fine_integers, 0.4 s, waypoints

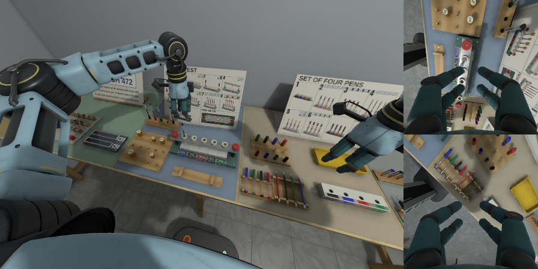R 390 -279 258, 0 0 -100, 76 -65 0, 30, tips 19 -23 131, 19 23 131, -19 24 131, -19 -23 131. L 503 196 217, -3 -3 -100, 99 16 -3, 23, tips 19 20 131, 19 -20 131, -19 -19 131, -19 19 131. Base. Head 15 50. Camera 127 19 567, 62 17 -77, 26 -97 0
39047,-27897,25815,28519,13176,33,2976,1853,-2276,13123,1857,2320,13118,-1857,2353,13100,-1857,-2349,13108,50313,19628,21658,20383,23878,-671,2327,1870,1957,13064,1857,-1990,13132,-1857,-1915,13084,-1857,1923,13082,0,0,0,2630,8711

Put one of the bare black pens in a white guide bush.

39083,-27795,25833,28504,13170,10,3047,1861,-2340,13183,1857,2441,13161,-1857,2413,13086,-1857,-2315,13101,58409,28022,20658,19926,22031,-2277,2319,1871,1943,13062,1857,-1962,13128,-1857,-1871,13085,-1857,1843,13074,-4,-69,0,2627,8698
